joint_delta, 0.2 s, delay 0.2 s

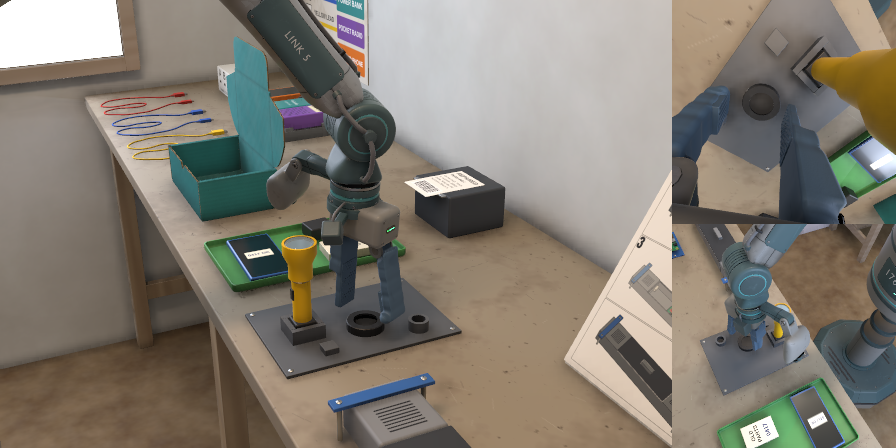R joints 4 55 88 7 39 -35, 634 -25 43, -4 8 -100, -43 90 9, 64. Torso joints 247. Camera 209 -918 590, 38 83 -41, 90 -43 -2

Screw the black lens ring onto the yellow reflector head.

R503527490503483494500
